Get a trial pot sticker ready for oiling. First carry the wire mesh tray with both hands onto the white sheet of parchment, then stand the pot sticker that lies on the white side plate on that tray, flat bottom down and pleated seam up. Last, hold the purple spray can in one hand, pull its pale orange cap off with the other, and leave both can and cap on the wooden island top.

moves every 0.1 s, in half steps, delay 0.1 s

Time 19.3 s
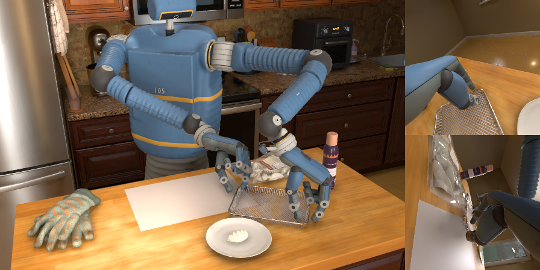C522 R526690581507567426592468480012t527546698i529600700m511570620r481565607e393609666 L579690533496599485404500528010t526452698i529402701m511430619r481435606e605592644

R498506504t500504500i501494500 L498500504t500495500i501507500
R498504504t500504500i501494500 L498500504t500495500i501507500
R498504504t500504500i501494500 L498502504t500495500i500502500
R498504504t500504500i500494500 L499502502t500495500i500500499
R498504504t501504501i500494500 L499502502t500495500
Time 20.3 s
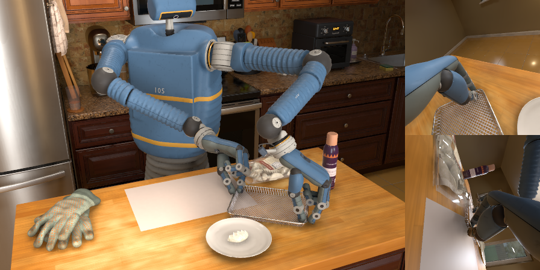C522 R525692581507567426592468480000t525558698i530587701m511570620r481565607e394610666 L579692533496599485404500528000t527439698i530409700m511430619r481435606e605592643

Rt503508497i503485496m500500496r500500496 Lt502483494i503517494m500501495r500500495
Rt504515495i504478493m500499495r500500495 Lm500500495r500500495
R498500504t503518494i503477492m500499495r500500495 Lm500500495r500500495
Ri503479492m500500495r500500495 Lt501484495m500500495r500499495
R497500503m500500495r500501495 L499494502m500500495r500499496
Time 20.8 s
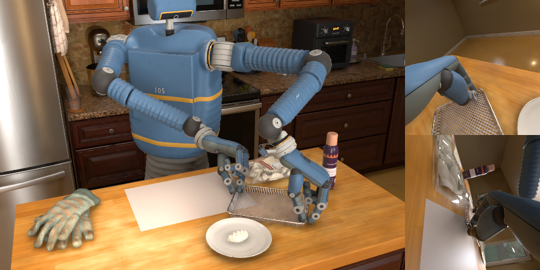C522 R526692581507567426592467480000t525559698i530584701m511569614r481565601e394610666 L579692533495599485404500528000t527438697i531411699m511430611r482435598e605592643

R497494503m500500495r500501496 L499488502m500500495r500499496
R497486503m500500495r500501496 L499482502m500500495r500499496
R497478503m500500495r500501496 L500474504
R498472505m500500495r500501496 L500470504m500499497r500498497
R498470505m500501496r500501496e512486498 L500468504
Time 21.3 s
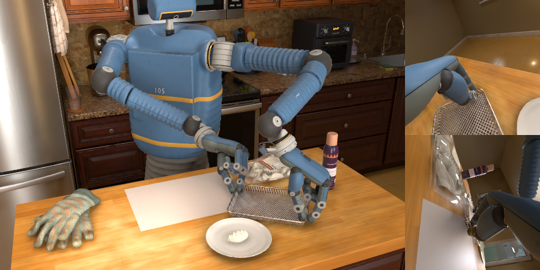C522 R526690581507567426592467480000t525559698i531584700m511569605r481567593e393608666 L579689533495599485404500528000t527438697i531411699m511430603r481433591e606591644

R498472505 L498470504m500498498r500498499
Rm500502498r500502498 L499478502
hold
R498494504
hold
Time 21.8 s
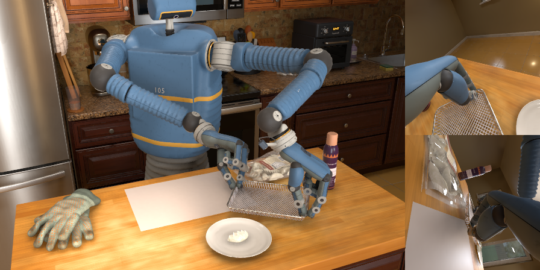C522 R526687581507567426592467480000t525559698i531584701m511572601r481569590e393606666 L579686533495599485404500528000t527438697i531412699m511428601r481431590e606591644

hold
L500494504
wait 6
R498486504 L499484502
R496472505 L498470504
R489450504500498500500 L495448507
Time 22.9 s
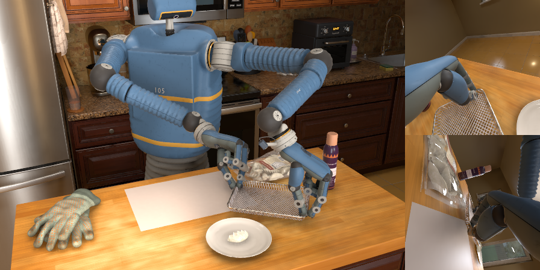C522 R526685581507567426592467480000t525559698i531584700m511572601r481569590e393605666 L579685533495599485404500528000t527438697i531412699m511428601r481431590e606590645

R479434504500496500500e484448497 L488432512501496498500
R452432505500492500500e454446500 L469430521503492499500e490492489
R425440507502488501500e425452502 L447438531506488496500e469478467
R399458506502484501500 L426458540511484496500
R386476507502482501500 L415474544513482495500
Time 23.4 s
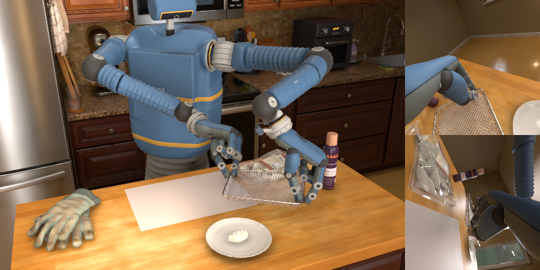C522 R518675582511566426593467484000t525559698i531584700m511572601r481569590e385597665 L574674536496599486403500524000t527438697i531412699m511428601r481431590e606589645

R378488504500482500500 L414486548517482496500
R380496504500482500500 L414492552517480496500
R381500503502480501500e388510527 L415496555518480499500
R381502503501480503500e391514531 L414498556518478499500
R378502499501480503500 L413500558518478499500
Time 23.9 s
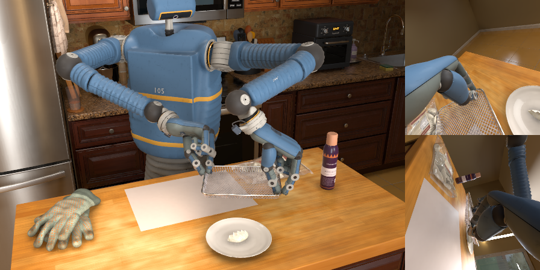C522 R493673583522566428594467498000t525559698i531584700m511572601r481569590e354596671 L556673547500600495400500508000t527438697i531411699m511428601r481431590e593582634

R378500499502478501500 L411498559517478501500e419456445
R376502498502478501500 L406500560514478502500e413448449
R378508499502476501500 L406502561513476501500e410438456
R379506497499476502500 L405500563508476501500e405432458
R381506498499476502500 L404502565506476501500e401432461
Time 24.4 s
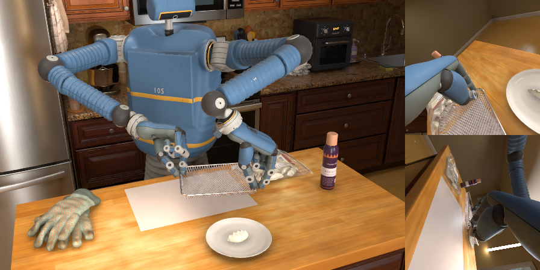C522 R472673583532566432594467512000t525559698i531584700m511572601r481569590e337599679 L539673558500600502400500493000t528437697i531411699m511428601r481431590e582574627

R383514499502478501500 L403510562504478500500e396436463
R388526501502480501500 L405520559504478500500e389442465
R402544501502482501500 L416540553504482502500e386452466
R421562501501486503500 L431556542504484502500e399476467
R449572502 L454564530e424504469
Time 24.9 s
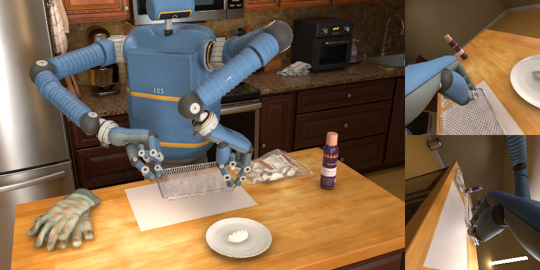C522 R449679583543566439590467527000t525559698i531584700m511572601r481569590e323608688 L520680570499600503403500477000t528437697i531411699m511428601r481431590e559559620

R471570502 L473564517e447528471
R488554503499500502500 L489552510e467532477
R494538504 L495538507e478530481
R496520505 L497520507
R496508505
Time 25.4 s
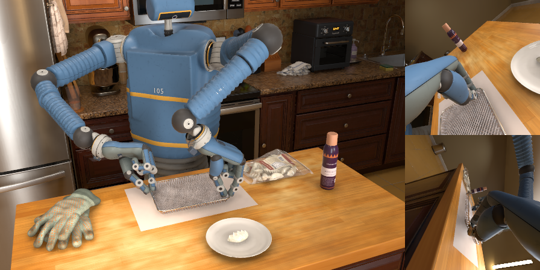C522 R445690583544567440590467529000t525559698i531583700m511572601r481569590e323616689 L516690572499600505403500474000t528437697i531411699m511428601r481431590e554562617

hold
hold
hold
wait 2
L501496503
L503496503
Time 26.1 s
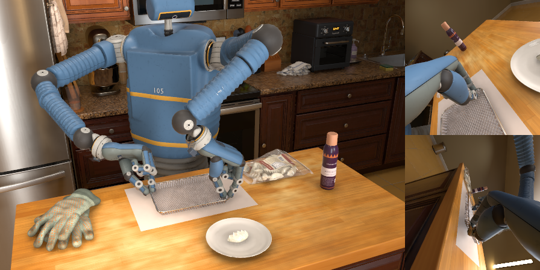C522 R445691583543567440590467529000t525559698i531583700m511572601r481569590e323617689 L516691572498600505403500475000t528437697i531411699m511428601r481431590e554563616

hold
hold
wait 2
R498498504t501510497i502490497 Lt500492497i501508497
Rt500499500i500499500 Lt500499500i500501500
Rt500498500i500501500 Lt500501500i500499500
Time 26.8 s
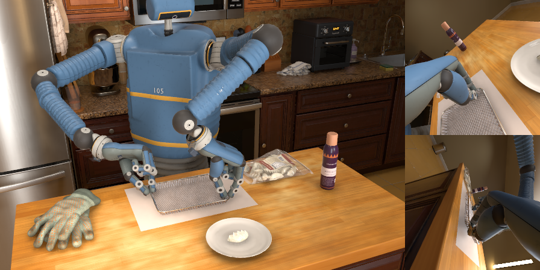C522 R445692583543567440590467529000t525559698i531584701m511572601r481569590e323617689 L516691572498600505403500475000t527438697i530411699m511428601r481431590e554563617

R498496504t500497500i499502500 Lt500503500i500497500
R498494504t500497500i499505500 Lt500503500i500496500
Rt501494499i498515500m500499504r500498504 L499494502t500509500i499492500m500500503r500502504
R499492502t502485499i497527499m500499509r500498508 L499492502t500518500i498484500m500499507r500503509
R499490502t502478500i497526499m500500509r500498508 L499488502t499520500i497482500m500500508r500504510
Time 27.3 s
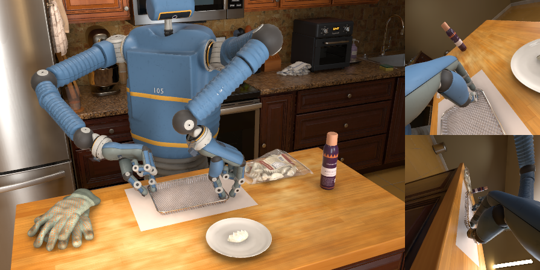C522 R445691583543567439590468529003t525552697i530591701m511571604r481568593e323616689 L517691572499600505403500475004t527446698i530404699m511428603r481432593e554563616

R498480504t502479500i498518499m500496507r500499509 L498478504m500502512r500501509
R496468505t502483501i499507500m500498507r500498508 L497466503i499494500r500501507
R491446507t502488501m500500507r500498506 L490444502i499498500m500502506e494484504
R484424511t501498500m499502506 L482424501m499500503
R474410515t500508500m499501503 L472410499m499500503r500500501e468454508
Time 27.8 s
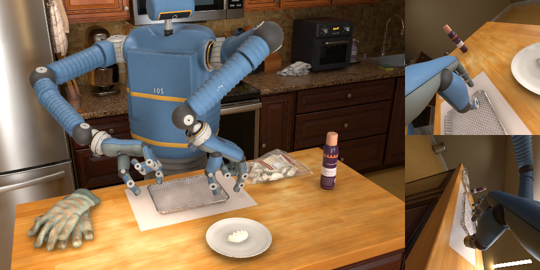C522 R444686583543567439590468529040t527526698i527614700m511569617r481565605e322613689 L516685572498600505403500475029t526463698i527387700m511431617r482435605e554561618

R467410516t500510500i500499500r500500501 L466410498e450444509
R467426516m500501501 L464426497e439444506
R472448514 L470446498e437452505
R483470510t499501500 L481468498
hold
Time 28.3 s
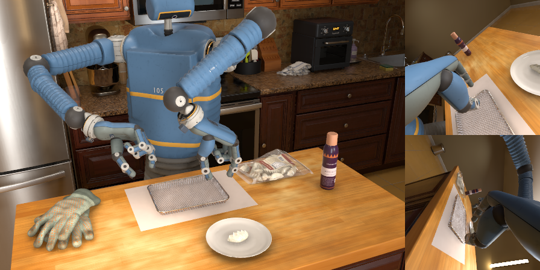C522 R438671586543567439590468528030t527536698i527614700m511570620r481564606e316601693 L510671571498600505403500475029t526463698i527386700m510431619r482435606e549549621

R500494504
hold
hold
hold
hold
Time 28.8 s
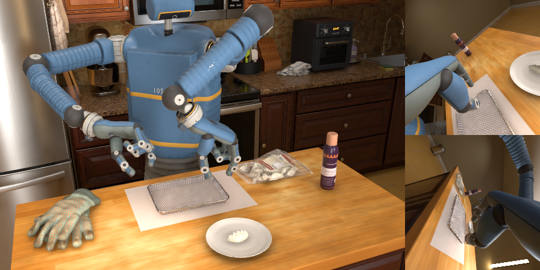C522 R438670586543567439590468529030t526536698i527614700m511570620r481564606e315600694 L509670571499600505403500475029t526463698i527386700m510431619r482435606e546547621

hold
R498496504 L497496503
hold
R498496504
hold
hold
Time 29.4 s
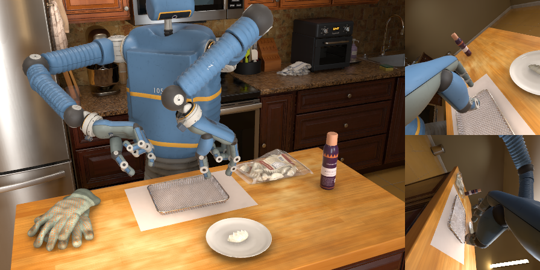C522 R438670586543567439590468529030t526536698i527614700m511570620r481564606e315600694 L509670571499600505403500475029t526463698i527386700m510431619r482435606e546546621

Lt500502501i499498501
Lt500513503i499484503
Lt500530503i499472502
Lt501542500i500458498
Lt501535497
Lt501523495i501479495
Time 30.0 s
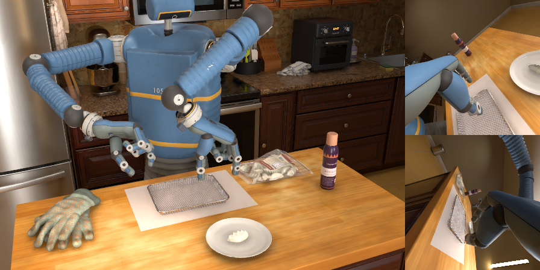C522 R438670586543567439590468529030t526536698i527614700m511570620r481564606e315600694 L509670571499600505403500475089t526502700i526346701m510430620r482435606e546546621

Lt500510497
hold
hold
hold
hold
R499486502t500493500i499507500 L502498496500504500500t500487502i500508501
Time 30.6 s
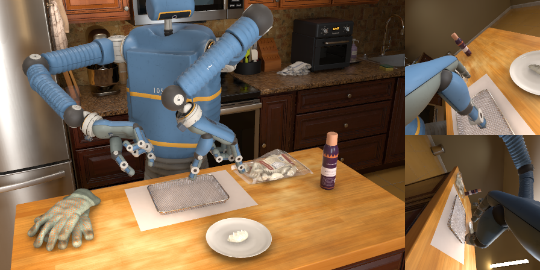C522 R438670586543567439590468529030t526536698i527614700m511570620r481564606e315600694 L509670571499600505403500475108t527517696i527337699m510430620r482435606e546546621

R500474500499502502500t500491500i499508500 L504498486501508498500t500482502i500513501
R503456499i499507500 L506500470501516498500t500485501
R506442496498504505500 L509500458501522498500t500489500i500504498
R507430494499504506500 L512500447501528498500t500489500i500507499
R507422494499504508500 L512502442501534498500t500488500i500511500e485522485
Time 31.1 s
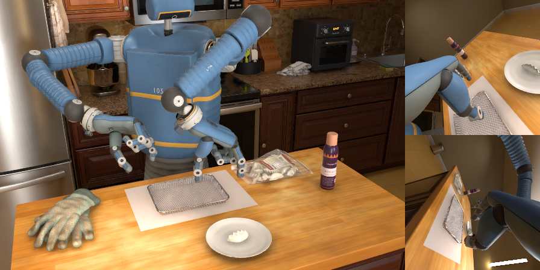C522 R438663585541567438591470527043t526527698i527622700m511570620r481564606e316593693 L510671565500600507401501486077t527494698i527353700m510430620r482435606e544547621

R509420495499504508500 L514502438501538498500t500489500i500512500
R507422494496506509500 L512502442499540497500t500491500i500511500
R507426494496506509500 L511502444499540497500t500491500i500511500
R506428496496506509500 L511502446499540497500t500491500i500512499
R506430496499506508500 L510502448499540497500t500491497i501512492e495516491
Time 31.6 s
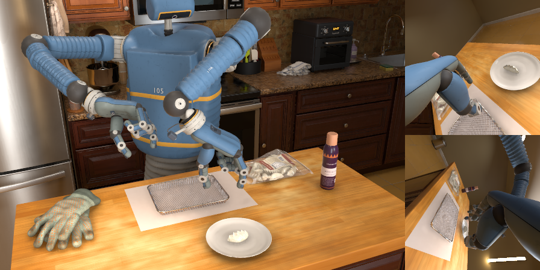C522 R440648583534568436594476524043t526527698i527622700m511570620r481564606e319576693 L513672552504600508401502513051t527478698i527373700m510430620r482435606e543549619

R506432496499506508500 L511502450499540497500t501492492i502511485e501518492
R507432494499506508500 L511502450499540497500t502491485i503511481
R506434496498506510500 L510502452499540497500t501495488i501503491
R506434496496504509500 L510502452499540497500t499501499i501503494
R506436496496504509500 L510502452499540497500t500498498
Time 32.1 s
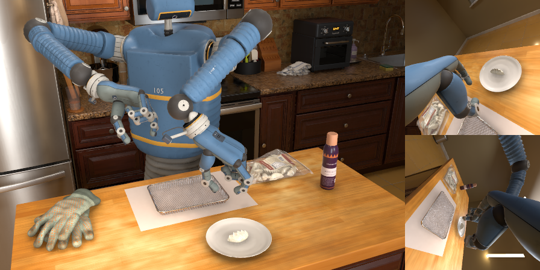C522 R441636581528570434596481520043t526527698i527622700m511570620r481564606e323563695 L515673542508599509407504538032t529466684i530387681m510430620r482435606e545550619

R506438496496506509500 L510500452499540497500t501494491e511518494
R506436496498506510500 L510500452498540499500
R508434497498506510500 L510502452500538500500t501497494
R508434497498506510500 L510504452500538500500t500499503i500504499m500500499r500500499
R506432496497506507500 L510504452499540497500t500501502i500500501m500499500r500500501
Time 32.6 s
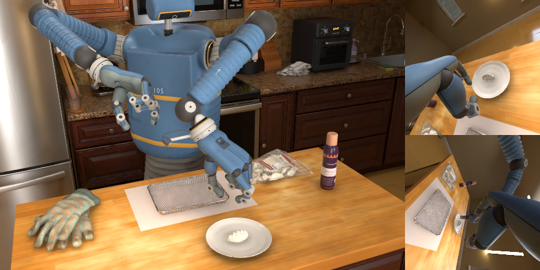C522 R442622579520570431598489517043t526527698i527622700m511570620r481564606e332545698 L518675531512599508423504564025t529461677i531390678m510430619r482435606e549552619

R506432496497506507500 L509504449499540497500t500498500i500502500r501500500
R504430495497506507500 L511506450499540497500t501499497i500498500m500500501r500500501e516526494
R507426494498506510500 L511508446498540499500t500499498i500499500e518530493
R509424495498506510500 L513510445498540499500t500500499e519536491
R509422493498506510500e563444510 L514514443498540499500
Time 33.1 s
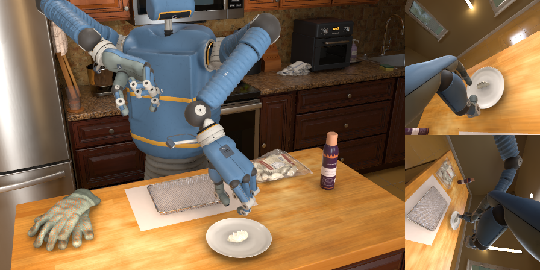C522 R443610578514570430599494514043t526527698i527622700m511570620r481564606e338534701 L520677521516599507442504581025t529460676i531390678m510430620r482435607e552554619

R507422494497506507500e557452510 L512518447500536500500
R506428496497504507500 L510520452498530499500
R504438495 L507518464498524499500
R503454499498502504500 L503518477496518500500
R500470500
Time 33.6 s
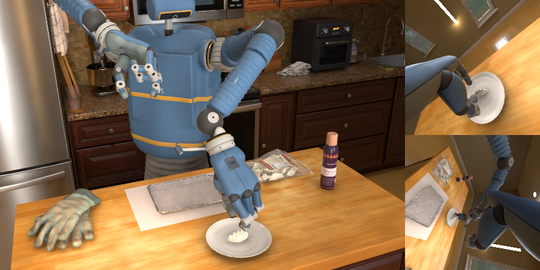C522 R444596576508570429599499511043t526527698i527622700m511570620r481564606e349522706 L523682510518598505463503593025t529460676i531390678m510430620r482435607e555560618

L499504497
hold
hold
L500496504500500500500
hold
hold
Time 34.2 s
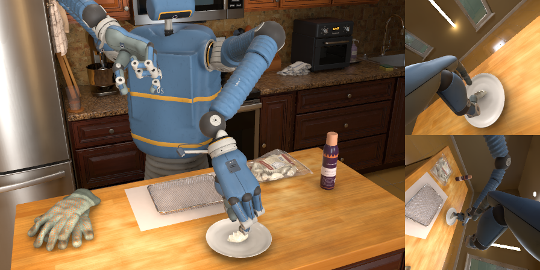C522 R444594575507570429600500510043t526527698i527622700m511570620r481564606e350521707 L523683509518598503465504593025t529460676i531390678m510430620r482435607e556560618

hold
L498504504
L498514504
L498534504
L500546504
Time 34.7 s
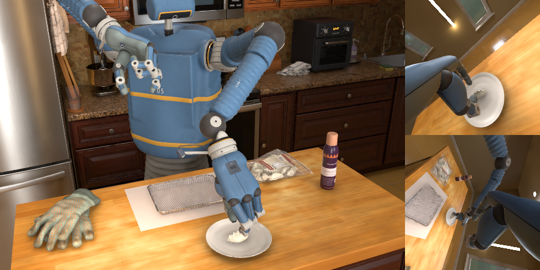C522 R444594575507570428599500510043t526527698i527622700m511570620r481564606e350521707 L523685509518598503465503593025t529460676i531390678m510430620r482435607e556561618

L500552504e481544479
L498546504
L498536504
L498524504
hold
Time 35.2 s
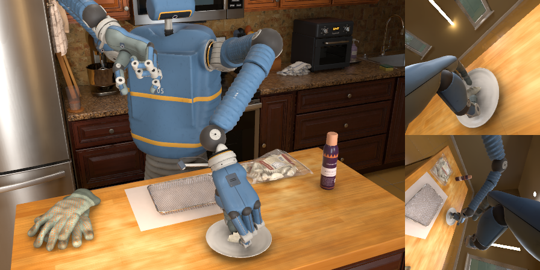C522 R444594575507570429599500510043t526527698i527622700m511570620r481564606e350521706 L523695509518598503464503593025t529460676i531390678m510430620r482435607e553566615

hold
hold
L500498504
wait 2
Lt500493500i500505500
hold
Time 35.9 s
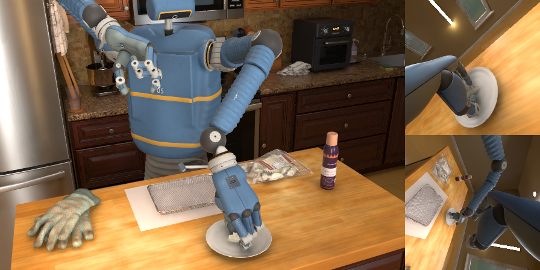C522 R444594575507570429599500510043t526527698i527622700m511570620r481564606e350521706 L523696509517598503465504593023t529459676i531391678m510430620r482435607e553567615

Li500505500
Lt500497500i500505500
Li501505500
Li500505500
Lt500498500i500504500
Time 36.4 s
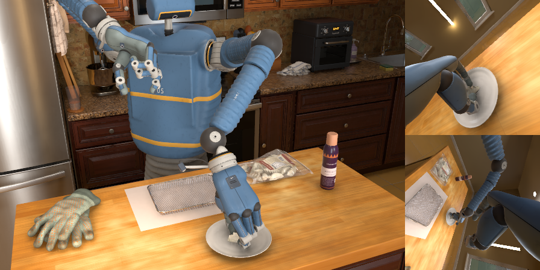C522 R444594575507570429599500510043t526527698i527622700m511570620r481564606e350521706 L523696509517598503465504593012t529452676i532398678m510430620r482435607e553567615

Lt500498500i500504501
Lt500497500i500504501
Lt500497500i500505500
Lt500496500i501505500
Lt500501499i500501499
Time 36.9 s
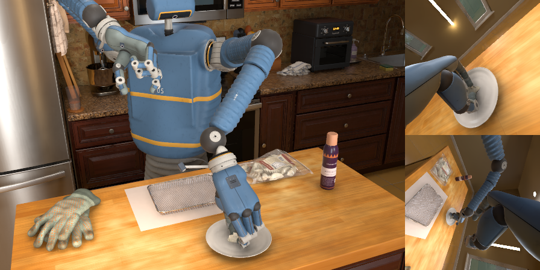C522 R444594575507570429599500510043t526527698i527622700m511570620r481564606e350521706 L523696509517598503465504593007t529449676i532403679m510430620r482435607e553567615

Lt500499499i500502499m500500498r500500498
Lt501497498i501504498m500501495r500500495
Lt501495499
L498498504500502500500t501495499i501505499m500500495r500500495
Lm501500495r500500495
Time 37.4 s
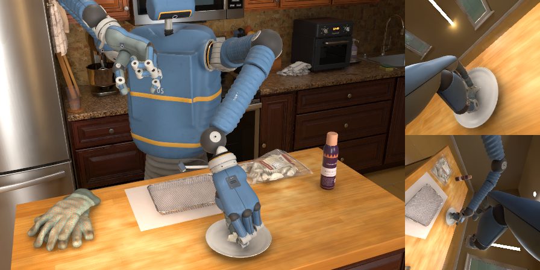C522 R444594575507570429599500510043t526527698i527622700m511570620r481564606e350521706 L523696509517598503465504593005t530448675i533404678m510431615r482435602e553567615

Lt500495499m501500495r500499495
Lm500500495r500499496
Li500504499m500500495r500499496
Lt501495498i500505499m500500495r500499496
Lm500499496r500499496
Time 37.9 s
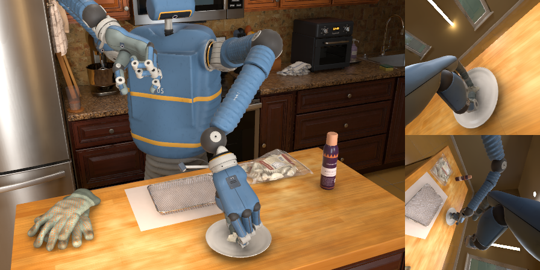C522 R444594575507570429599500510043t526527698i527622700m511570620r481564606e350521706 L523696509517598502465504594003t529447676i532406678m511431606r482434594e553567615

L500496504
L500494504t501495498m500498497r500498498
L500492504
L500486504
L500478504
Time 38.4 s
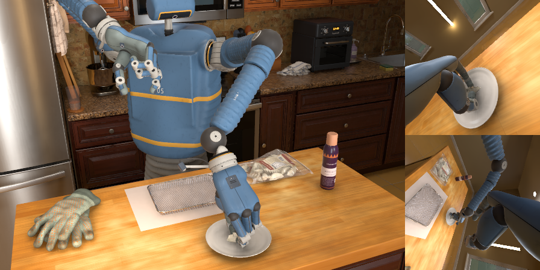C522 R444594575507570429599500510043t526527698i527622700m511570620r481564606e350521706 L523696509517598503465504594003t530446675i532406678m511428601r481431590e554567615

L498470504
L498466504t501495499i501505498
L498466505
L500466504
hold
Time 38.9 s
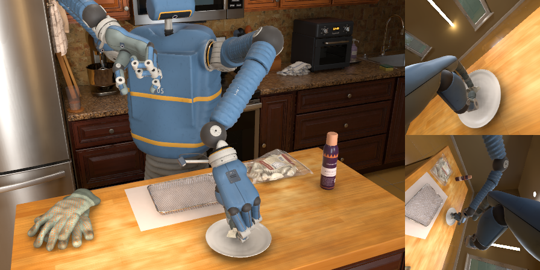C522 R444594575507570429599500510043t526527698i527622700m511570620r481564606e350521706 L523690509517598502465504594003t530446676i533406678m511428601r481431590e555563616

L500484504
hold
hold
L497486507
L493476512e499508497
L484466528500502500500e501494503
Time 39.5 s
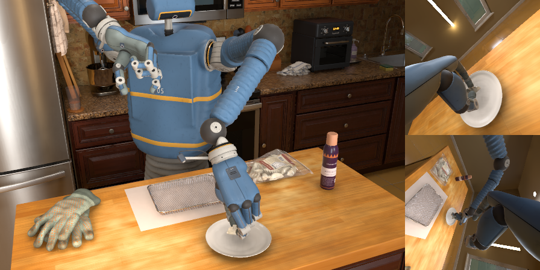C522 R444594575507570429599500510043t526527698i527622700m511570620r481564606e350521706 L522688510517598503465504594003t530446676i533407678m511428601r481431590e555562617

L475464543500506500500e508486508
L460466566500512500500e511476514
L449470582501518498500e515476515
L441476594503522499500
L438482602503526499500
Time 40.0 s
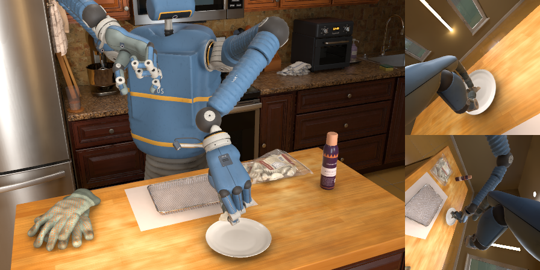C522 R444594575508570429599500510043t526527698i527622700m511570620r481564606e350521707 L516682520518598500472505596002t530446676i533407678m511428601r481431590e559557621

L437486604504528500500
L437490605504530500500
L435492605504530500500e516488513
L437496605504530500500
L437498605504532500500
